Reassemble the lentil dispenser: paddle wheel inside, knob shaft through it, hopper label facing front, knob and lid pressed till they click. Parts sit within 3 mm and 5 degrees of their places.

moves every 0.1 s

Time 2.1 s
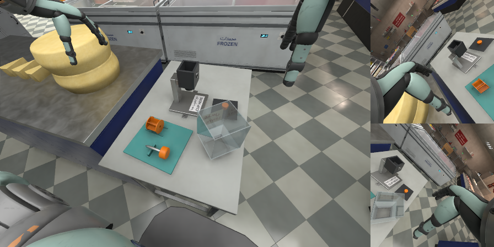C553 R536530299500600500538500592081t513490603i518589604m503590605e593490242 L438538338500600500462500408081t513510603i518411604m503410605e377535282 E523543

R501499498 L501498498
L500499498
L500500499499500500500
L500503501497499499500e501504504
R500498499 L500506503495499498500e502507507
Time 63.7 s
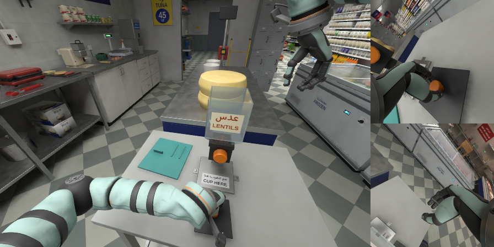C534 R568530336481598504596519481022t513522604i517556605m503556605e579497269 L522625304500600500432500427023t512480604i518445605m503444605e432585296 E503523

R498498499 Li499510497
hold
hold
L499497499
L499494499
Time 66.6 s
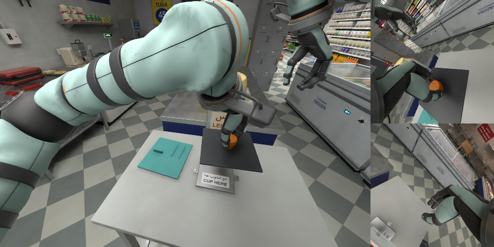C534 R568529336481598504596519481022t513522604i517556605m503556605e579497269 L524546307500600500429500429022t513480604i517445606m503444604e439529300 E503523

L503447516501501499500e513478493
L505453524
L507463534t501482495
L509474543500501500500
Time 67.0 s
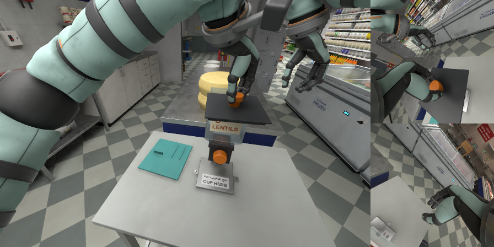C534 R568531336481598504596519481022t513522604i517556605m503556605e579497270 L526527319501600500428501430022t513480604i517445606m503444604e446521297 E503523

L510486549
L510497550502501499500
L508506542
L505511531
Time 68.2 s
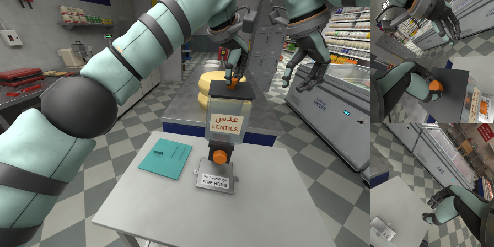C534 R568531336481598504596519481022t513522604i517556605m503556605e579497270 L532529345501600501427502431022t512480604i517445606m503444604e461524295 E503523

hold
hold
L498499498
L497499498
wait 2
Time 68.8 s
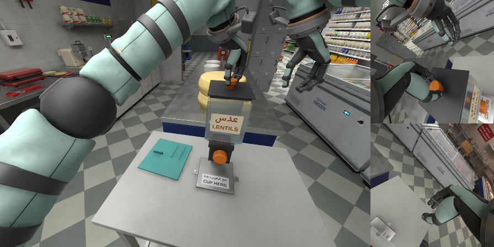C534 R568531336481598504596519481022t513522604i517556605m503556605e579497270 L532529344501600501427502431022t512480604i517445606m503444604e460525296 E503523

hold
L499499498499501500500
L499500498498502499500
L499501499498502499500
L498502500498502499500
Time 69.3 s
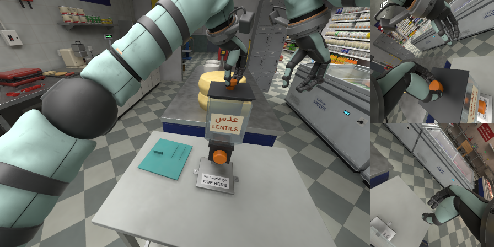C534 R568531336481598504596519481022t513522604i517556605m503556605e579497270 L532530344502600499426501433022t512480604i517445606m503444604e461525296 E503523

L498504499
L498505498
L498504498
L499503498
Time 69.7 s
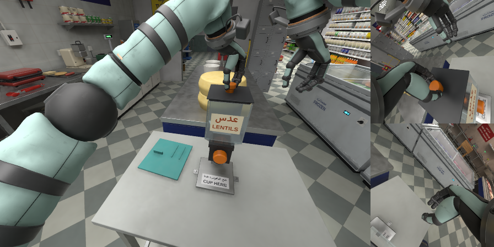C534 R568531336481598504596519481022t513522604i517556605m503556605e579497270 L532532345503600498425500434022t512480604i517445606m503444604e460527297 E503523

hold
hold
hold
L498499498t502472490i500521492m501508498
L498501498t504462482i499527487m501512496
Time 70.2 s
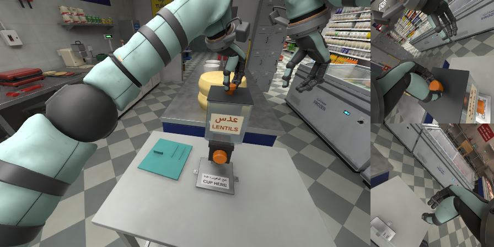C534 R568531336481598504596519481022t513522604i517556605m503556605e579497270 L532533345503600498425500434022t512479604i518445606m503444605e459527297 E503523

L498503498t504462481i498528486m501512495
L499505498t504461480i496529485m501514494
L499509499m501515494
L499512500
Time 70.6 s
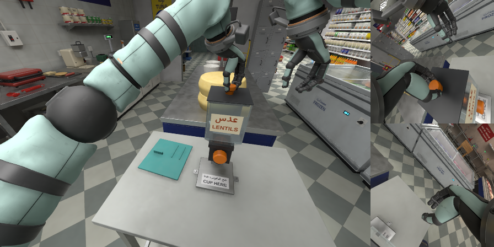C534 R568531336481598504596519481022t513522604i517556605m503556605e579497270 L532534345503600498425501434020t512478604i519446605m504444605e459528298 E503523

L499515500t506461480i497528486
L499516500
hold
hold
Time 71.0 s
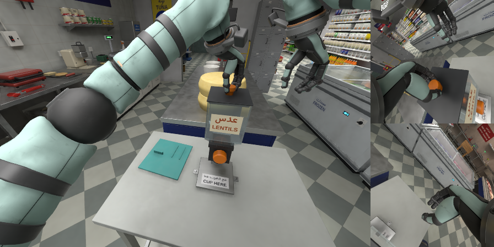C534 R568531337481598504596519481022t513522604i517556605m503556605e579498271 L532535345504600499425502434020t512477604i519446605m504444604e459529299 E503523

L499507501
L499499501
L499496500
L499494498
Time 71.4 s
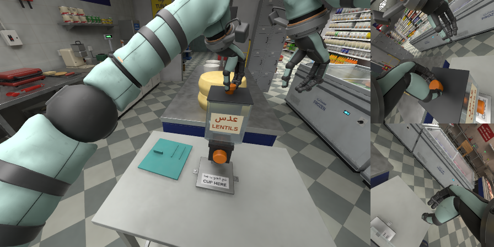C534 R568531336481598504596519481022t513522604i517556605m503556605e579497270 L531533345503600497425500434020t513478604i519446605m504444605e459528297 E503523

hold
L498495497
hold
hold
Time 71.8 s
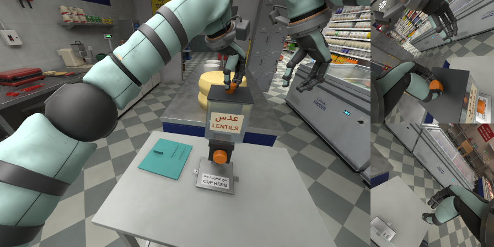C534 R568530336481598504596519481022t513522604i517556605m503556605e579497269 L532533345503600498425500434020t513478604i519446605m504444605e460527297 E503523

hold
hold
L499499498
L499500497t503469487i497522491m500511496
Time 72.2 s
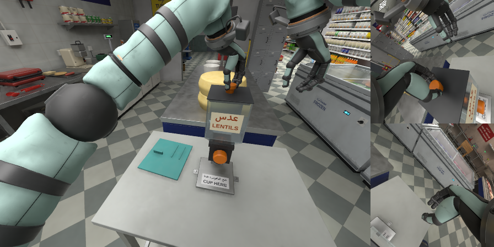C534 R568531336481598504596519481022t513522604i517556605m503556605e579497269 L532533345503600498425500434020t513478604i519446605m504444605e460527297 E503523

L498500498t501489497i499508498m500504499
L498500498t500501500i500499500m500499500
Lt500501500
Lt500501500i500498500m500498500
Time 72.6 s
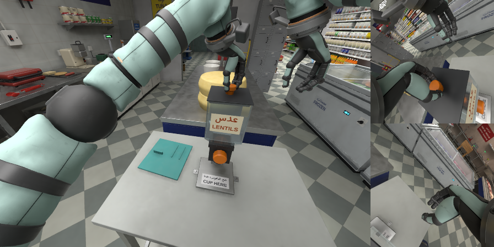C534 R568531336481598504596519481022t513522604i517556605m503556605e579497269 L532533345503600498425500434025t513480604i520444606m504442605e459528297 E503523

Lt500501500i500498500m500498500
Lt500505500i500494500m500494500
Lt500509500i499490499m500490500
Lt500506500i499492499m500493500
Li499496500m500497500
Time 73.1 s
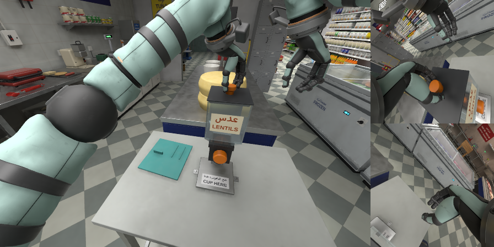C534 R568531336481598504596519481022t513522604i517556605m503556605e579497270 L532533345503600498425500434040t512487604i519435605m504434606e459528297 E503523

L499498499i499499500
L498494498m500501500
L497489496
L493483492t500499500
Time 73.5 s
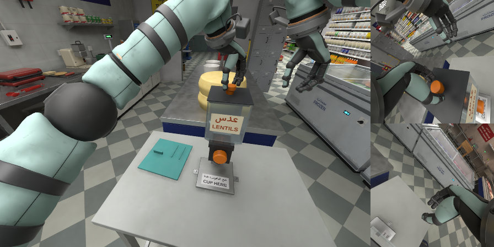C534 R568531336481598504596519481022t513522604i517556605m503556605e579497270 L531531344503600498425500434041t512488604i518434605m504434605e460526296 E503523

L488478486
L481475478
L477475471
L475477470
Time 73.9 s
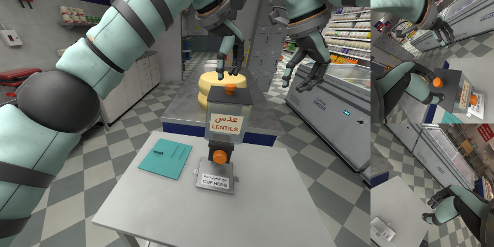C534 R568531336481598504596519481022t513522604i517556605m503556605e579497270 L524522336503600498425501434040t512487604i518434605m504434605e452522296 E503523

L477481473
L484487480
L491492488
L496496494
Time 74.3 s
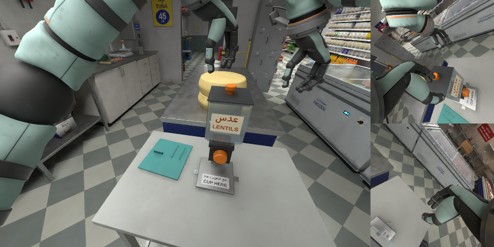C534 R568531336481598504596519481022t513522604i517556605m503556605e579497270 L518516328503600498425501434040t512487604i518434605m504434605e445519296 E503523

hold
L499498499
hold
hold
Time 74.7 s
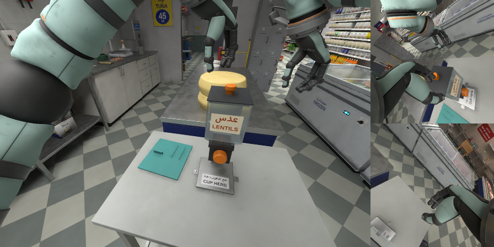C534 R568531336481598504596519481022t513522604i517556605m503556605e579497270 L517516327503600497425500434040t512487604i518434605m504434605e444519296 E503523

hold
hold
hold
hold
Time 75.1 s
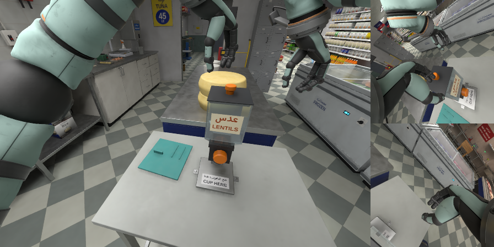C534 R568531336481598504596519481022t513522604i517556605m503556605e579497270 L517516327503600497425500434040t512487604i518434605m504434605e444519296 E503523

hold
hold
hold
hold
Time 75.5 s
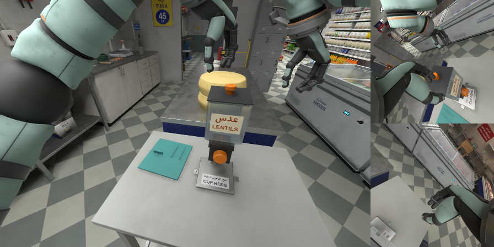C534 R568531336481598504596519481022t513522604i517556605m503556605e579497270 L517516327503600497425500434040t512487604i518434605m504434605e444519296 E503523

done
